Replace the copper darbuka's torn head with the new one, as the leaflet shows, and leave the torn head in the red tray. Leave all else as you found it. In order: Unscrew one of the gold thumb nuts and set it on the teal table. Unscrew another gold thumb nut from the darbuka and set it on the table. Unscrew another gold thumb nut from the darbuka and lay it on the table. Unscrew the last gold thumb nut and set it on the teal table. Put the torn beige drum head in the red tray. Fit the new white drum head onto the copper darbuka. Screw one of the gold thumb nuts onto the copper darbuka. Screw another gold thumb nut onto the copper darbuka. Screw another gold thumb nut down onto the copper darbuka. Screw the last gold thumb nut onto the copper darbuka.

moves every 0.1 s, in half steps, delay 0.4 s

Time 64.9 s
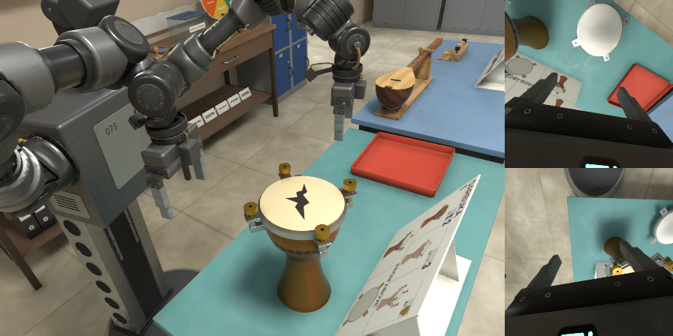C535 R458604382500600500539500592110e424527329 L547613451500600500539500592110e508536500

hold
R500496500 L500496500
R500488500e500488500 L500488500e500488500
R500474500e500474500 L500474500e500474500
R498462501e502462499 L498462501e501462502
R498452501e498454501 L498452501e500456500
R498444501e494450502 L500444500e496450498
R500448500e496452501 L500446500e496452498
R500454500e500456500 L499454498e499454498
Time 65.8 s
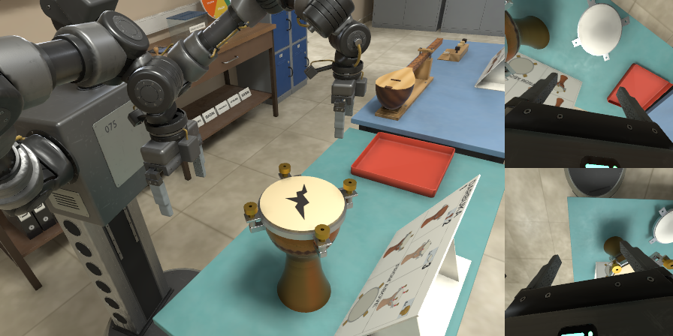C535 R458602382500600500539500592110e424524329 L547611451500600500539500592110e508534500

R500458500e502456499 L500458500e500456500
R500456500e500456500 L500456500e500456500
R500458500e500458500 L500458500e501458502
R500456500e500458500 L500458500e500458500
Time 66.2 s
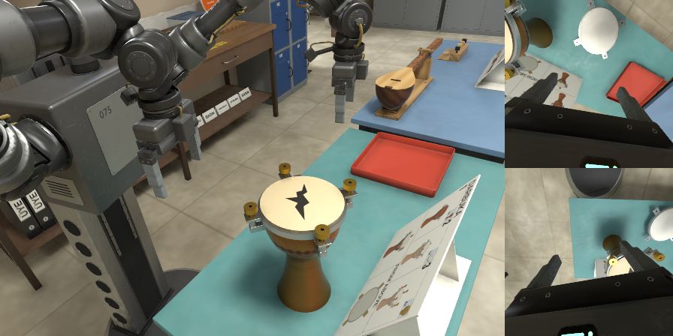C535 R458591382500600500539500592110e423515329 L547600451500600500539500592110e508524500

R500456500e500456500 L500456500e500456500
R500456500e500456500 L500456500e500456500
R500458500e500456500 L500456500e500456500
R500460500e502458499 L500460500e501458502
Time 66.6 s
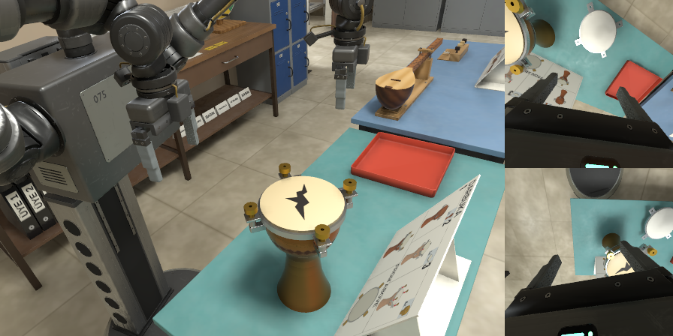C535 R458584382500600500539500592110e423506329 L547592451500600500539500592110e508515500

R500456500e500456500 L500456500e500456500
R500454500e500456500 L498456501e500456500
R500456500e500458500 L498456501e500458500
R498462501e502460499 L500460500e501460502
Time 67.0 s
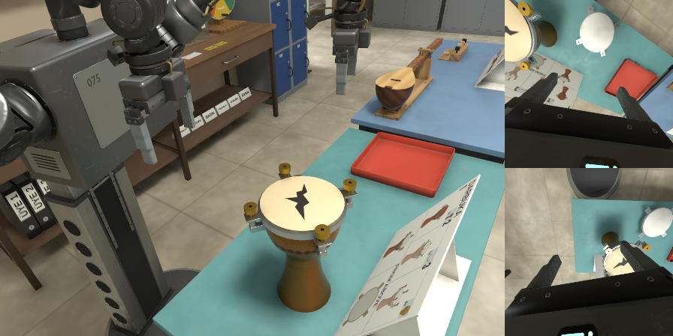C535 R458574382500600500539500592110e423497329 L547583451500600500539500592110e508506500

R500470500e506464498 L500470500e504464502
R500482500e506474498 L500482500e504476502
hold
hold
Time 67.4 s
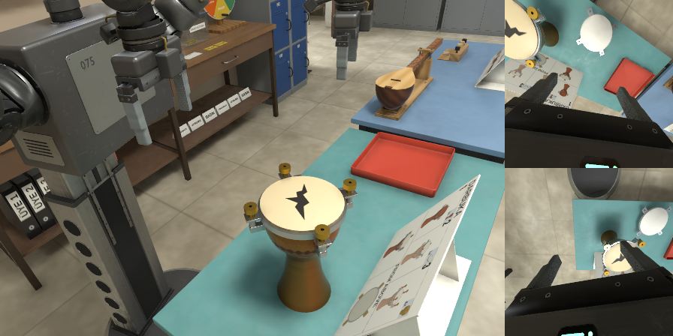C535 R458565382500600500539500592110e423488329 L547574451500600500539500592110e508497500

hold
hold
hold
L499502498500516500460
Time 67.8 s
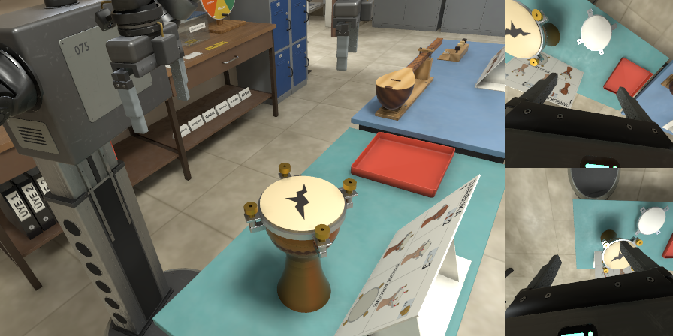C535 R458561382500600500539500592110e424483329 L547570451500600500539500592110e509492500

L498506497500536500460
L496510495500560500460
L495512494500578500460
L495514494500590500460e492490493
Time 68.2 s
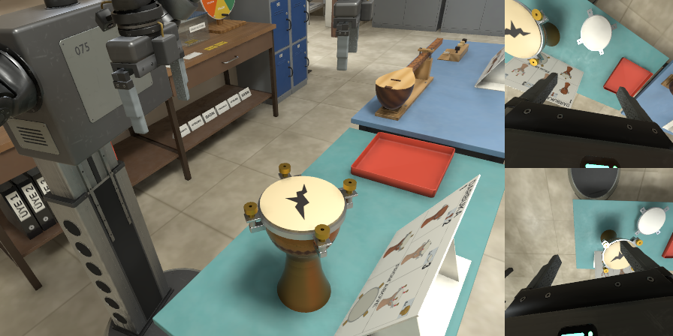C535 R458561382500600500539500592110e424483329 L547570451500600500539500592110e508493500

L494516492500598500470e499498496
L494516492500598500500
L494518492500600500500e507510500
L495518494500600500500e504508499
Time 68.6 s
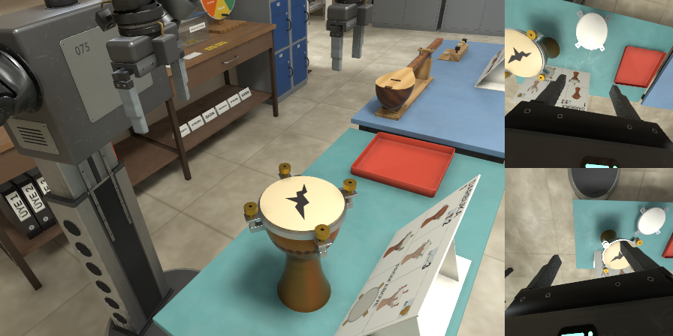C535 R458561382500600500539500592110e424483329 L547572450500600500570500572074e508492500

L495518494500600500500e508514501
L494516492500600500500e506510498
L493516490500600500500e509512498
L494516492500600500500e505506496
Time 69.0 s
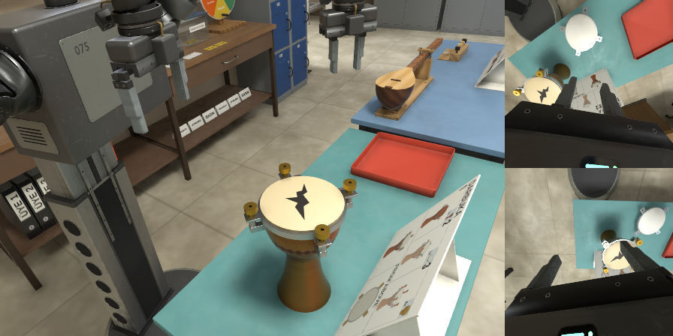C535 R458561382500600500539500592110e424483329 L545575449500600500599500510044e508492498

L494516492500600500500e504508499
L495516494500600500500e503508498
L494518492500600500500e507512500
L494518492500602500500e506510498
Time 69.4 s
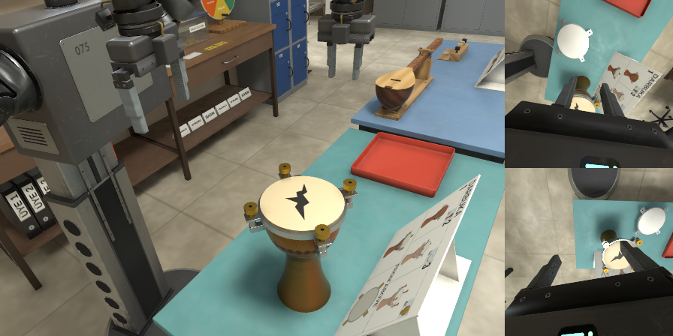C535 R458561382500600500539500592110e424483329 L545578447500600500587500451044e510494498

L494518492500602500500e505508496
L495516494500600500500e505510496
L494516492500600500500e506510498
L494516492500600500500e507514500
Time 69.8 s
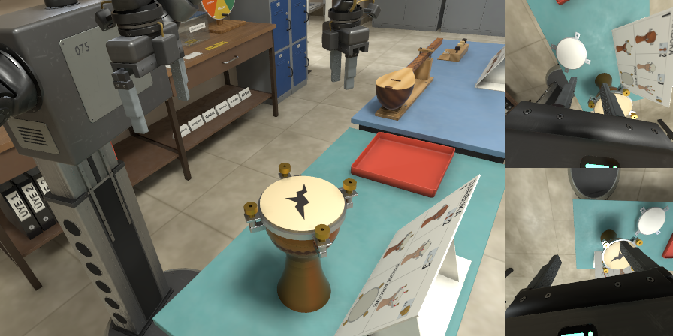C535 R458561382500600500539500592110e424483329 L543582446500600500527500404044e511496497

L494516492500600500500
L495518494500600500500e506512498
L495516494500600500500e505508496
L494518492500600500500e506512495
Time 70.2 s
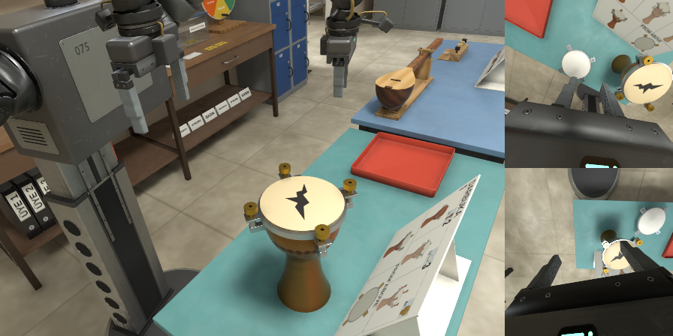C535 R458561382500600500539500592110e424483329 L542585444500600500465500406044e512498496

L494516492500600500500e504510495
L494518492500600500500
L494516492500600500500e505510496
L495514494500594500500e505508494
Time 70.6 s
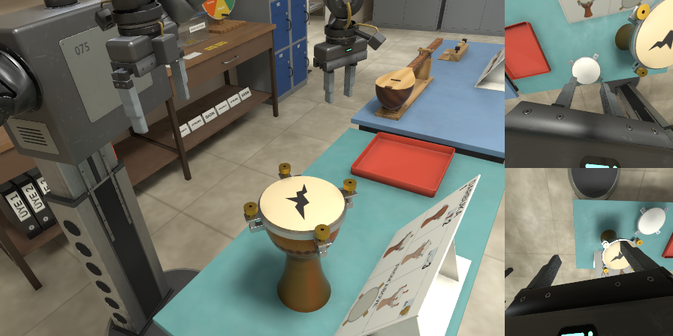C535 R458561382500600500539500592110e424483329 L541589443500600500409500459044e513501495

L495514494500586500500e502504493
L496512495500568500500e502506496
L496508495500548500500e506512501
L499504498500526500500e506512501
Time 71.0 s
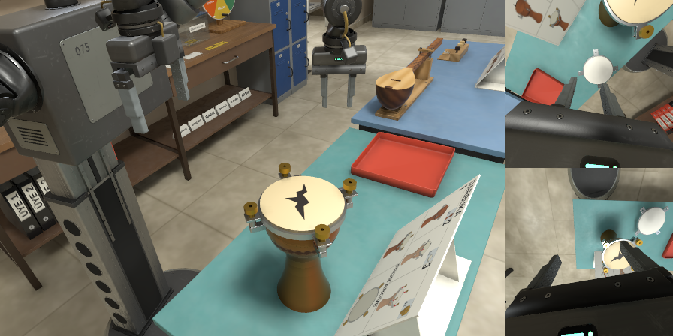C535 R458561382500600500539500592110e424483329 L540593441500600500404500527044e514502494

hold
hold
hold
hold
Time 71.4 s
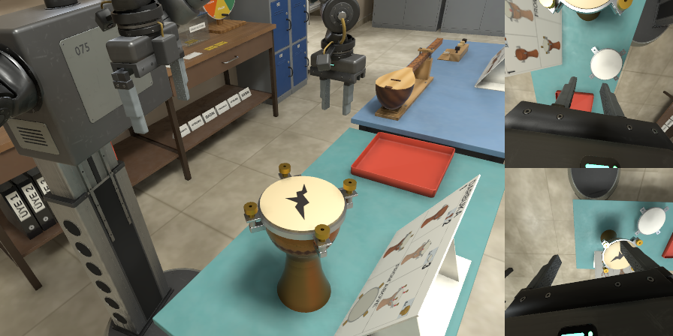C535 R458561382500600500539500592110e424483329 L539595440500600500428500570044e515504493

B500500496
B500500489
B500500479
R498500497 L498500497 B500500471
B500500462
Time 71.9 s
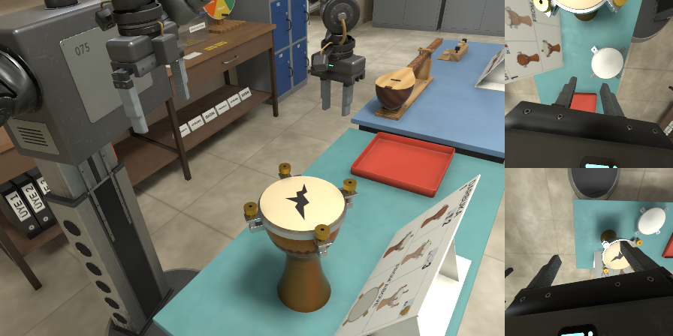C535 R458561382500600500539500592110e424483329 L539595440500600500431500573044e515505493

B500500455
B500500448
L499498498 B500500441
B500500436
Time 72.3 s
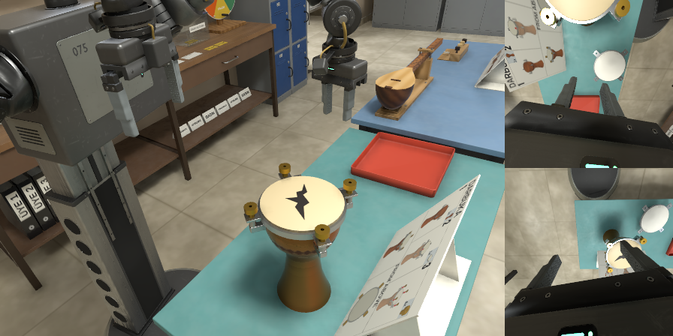C535 R454561379500600500544500590110e418483327 L539595432500600500435500576044e517505487

B500500430
R497500500 L499500498 B500500424
R496500498 B500500421
B500500418
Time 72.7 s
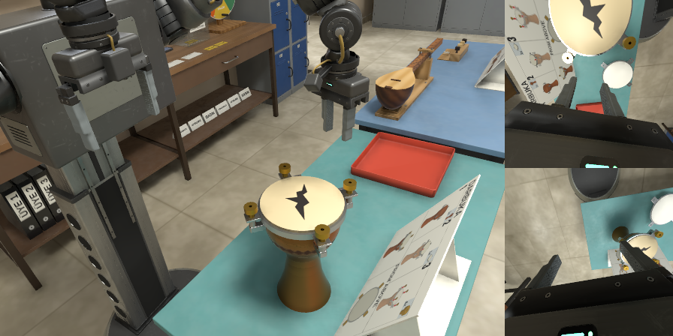C535 R443561370500600500556500583110e399483324 L534595410500600500447500585044e521505468

B500500415
B500500413
B500500414
B500500414
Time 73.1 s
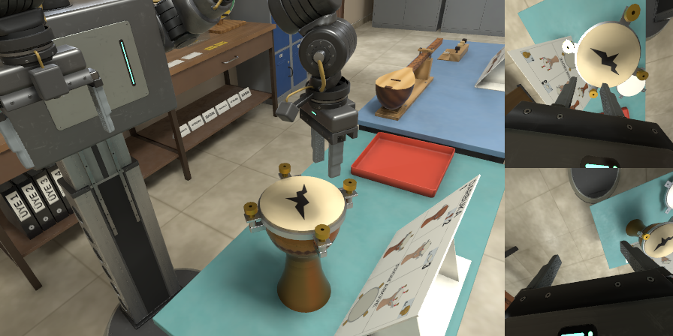C535 R425561360500600500573500569110e372483325 L522595380500600500466500594044e522505439

B500500413
B500500415
B500500418
B500500422
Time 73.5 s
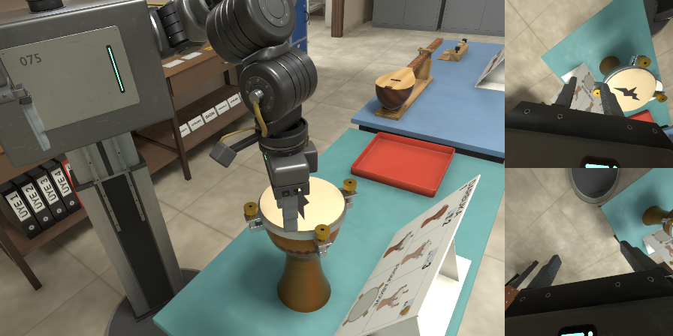C535 R401561354500600500587500549110e342483333 L501595350500600500490500599044e515505407

B500500427
B500500431
B500500438
B500500444
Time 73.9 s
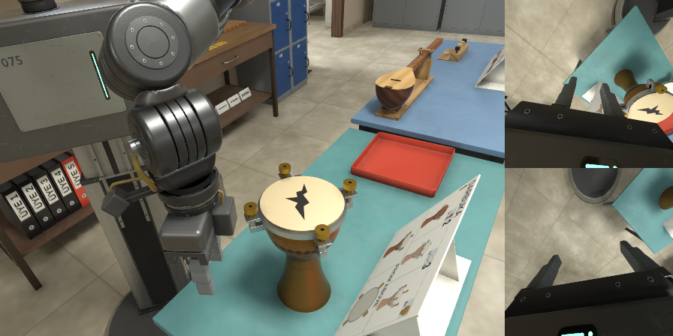C535 R378561354500600500597500526110e315483348 L473595325500600500515500599044e500505378

B500500451
R503498500 B500500458
L503500500 B500500466
B500500474
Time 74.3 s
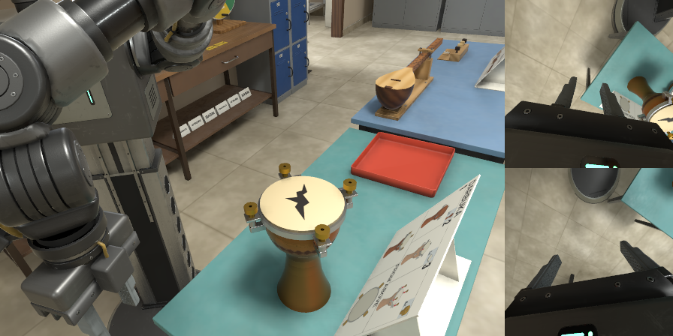C535 R361561358500600500600500509110e296483365 L450595312500600500532500595044e484505357

R503500500 L504500502 B500500483
L504500502 B500500492
B494500498
B480500500
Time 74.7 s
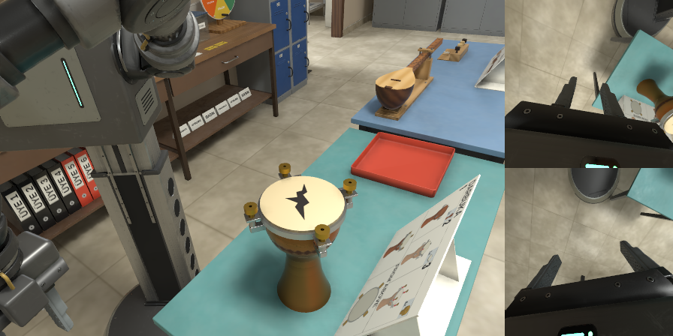C535 R348561362500600500600500495110e286483377 L430595305500600500545500590044e471505346

R502498503 B464500501
B453500501
B450500501
R501496514 B453500501
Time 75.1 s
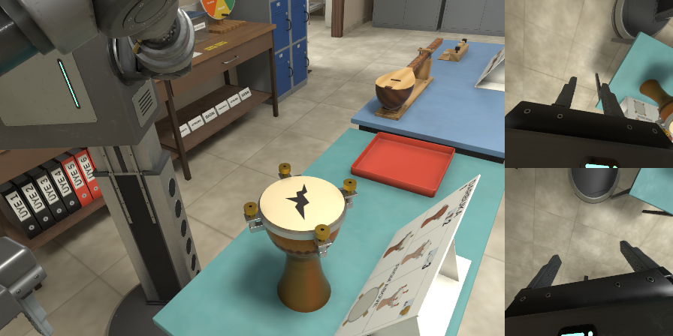C535 R345561364500600500600500491110e284483381 L424596304500600500548500588044e468505344

B466500500
B483500500
B496500505
B501500516
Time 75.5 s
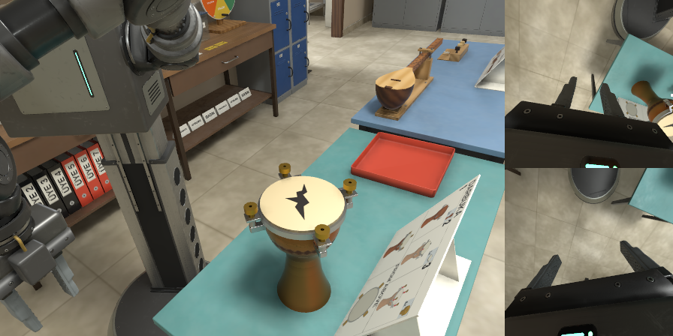C535 R346561378500600500600500491110e286483398 L426596318500600500548500588044e470505361

B501500529
L506496508 B500500541
R507496510 B500500551
B500500561
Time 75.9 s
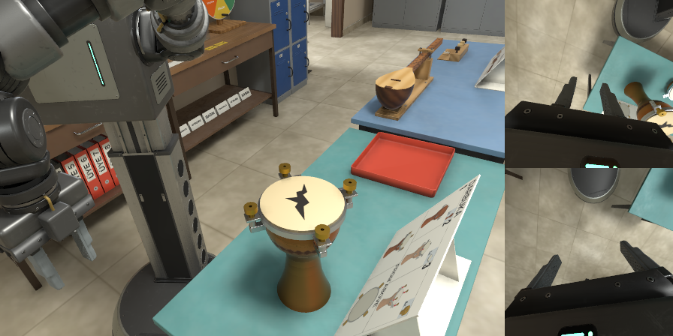C535 R348560392500600499600500491110e287483407 L428595332500600499548501588044e472505371

L502502496 B500500569
R501502494 B500500575
L503500500 B500500579
L504498505500498500500 B500500580
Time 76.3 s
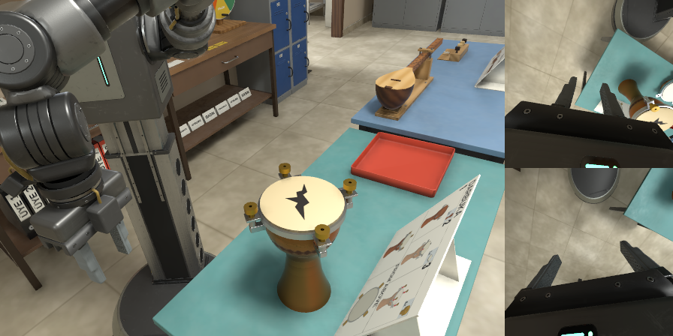C535 R357561387500600500600500502110e295483396 L443595336500600500538500592044e483505380

L502496506 B500500581
B500500580
R499500498 B500500577
B500500570
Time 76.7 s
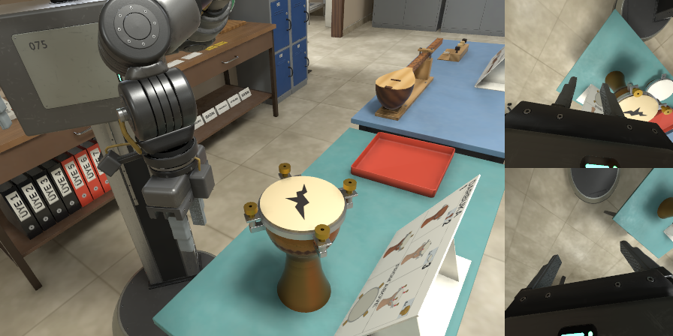C535 R377561381500600500597500523110e314483377 L472596349500600500518500598044e501505401

B500500562
B500500554
L497498500 B500500543
B500500532
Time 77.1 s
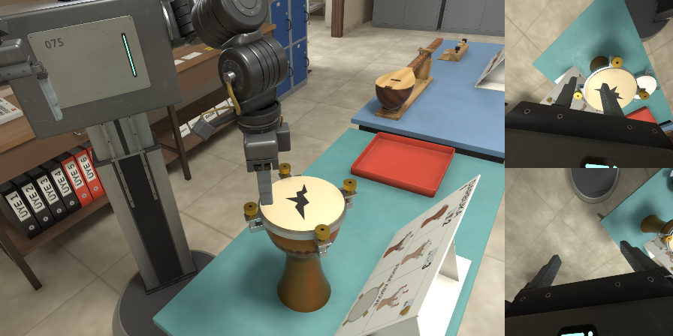C535 R400561381500600500590500544110e339483362 L499595372500600500494500600044e516505428

R496500498 L498500497500502500500 B500500518
L496500495
R495500496
L496500498
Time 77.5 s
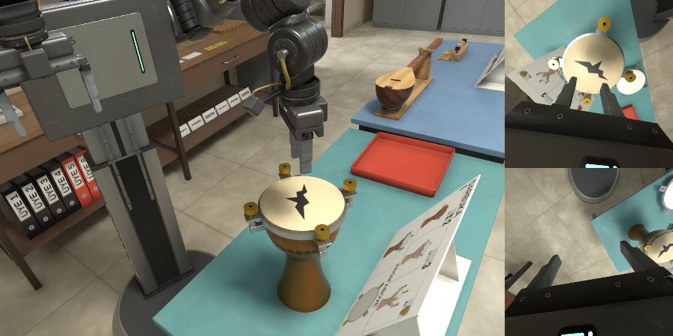C535 R415561384500600500581500558110e358483355 L515595390500600500478500598044e522505449

hold
hold
hold
R501500502
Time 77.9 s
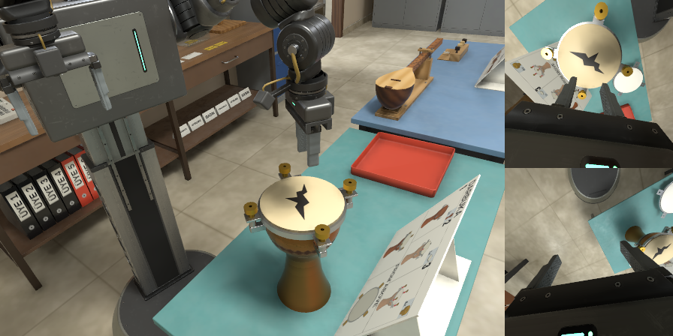C535 R418561384500600500579500561110e362483354 L517595394500600500476500597044e523505453

hold
hold
hold
L519510506
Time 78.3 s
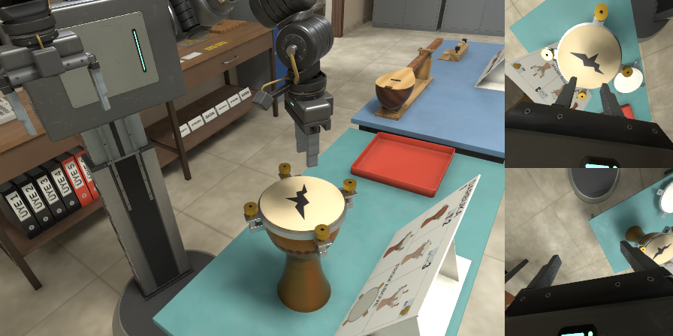C535 R418561384500600500580500561110e362483354 L517596394500600500476500597044e522505452

L543520511
L574536520
L592546524500502500500
L589554524e537554517
